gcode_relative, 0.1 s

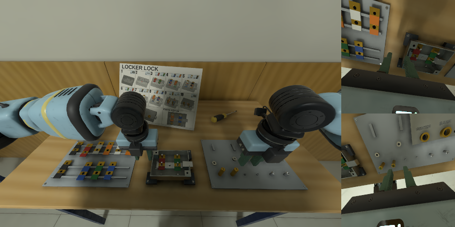R 383 -241 103, 0 0 -100, 1 -100 0, 29. L 420 96 68, 0 0 -100, -1 -100 0, 34. Base. Head 0 40. Camera 208 0 444, 77 0 -64, 0 -100 0

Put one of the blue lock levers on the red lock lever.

T2 G91 G1 X-3.5 Y21.9 Z-0.9
